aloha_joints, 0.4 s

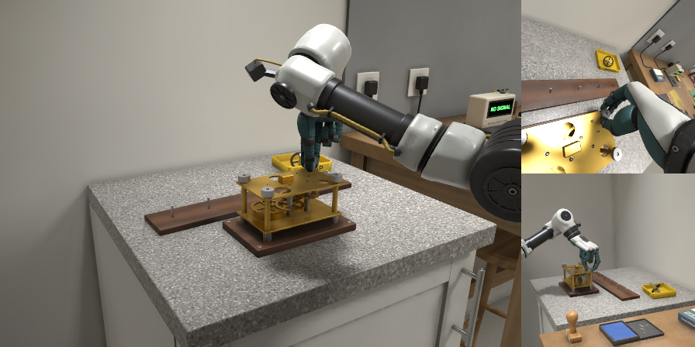R joints 26 17 84 -17 -95 63, 506 -443 974, 0 2 -100, 31 -95 -2, 11, tips 14 34 124, 25 59 126, 6 61 126, -10 43 56, -22 42 51. Torso joints 440. Base. Camera 200 306 1227, 45 -83 -32, -88 -48 0
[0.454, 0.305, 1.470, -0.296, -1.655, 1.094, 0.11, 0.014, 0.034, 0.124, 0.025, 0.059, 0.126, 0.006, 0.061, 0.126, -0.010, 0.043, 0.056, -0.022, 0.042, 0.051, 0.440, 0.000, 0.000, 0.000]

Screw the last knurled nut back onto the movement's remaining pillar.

[0.681, 0.221, 1.099, -0.480, -1.892, 1.640, 0.00, 0.020, 0.049, 0.119, 0.022, 0.049, 0.122, 0.006, 0.053, 0.122, -0.011, 0.043, 0.056, -0.022, 0.042, 0.051, 0.440, 0.000, 0.000, 0.000]
